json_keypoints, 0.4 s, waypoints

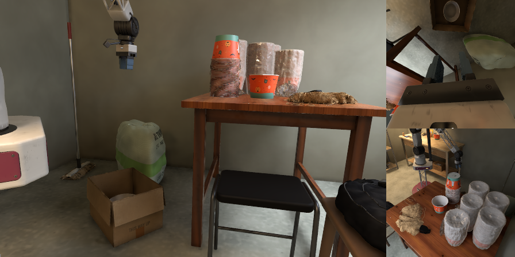R 563 594 864, -3 5 -100, -35 94 5, 35. Camera 158 -619 802, 55 81 -19, 83 -55 2
{"arm": {"points": [566.4, 588.1, 983.9, 572.9, 567.6, 862.6, 553.7, 619.5, 865.5]}}

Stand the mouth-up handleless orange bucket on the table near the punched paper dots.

{"arm": {"points": [661.3, 495.7, 1054.0, 668.5, 478.3, 932.3, 645.1, 528.4, 936.3]}}
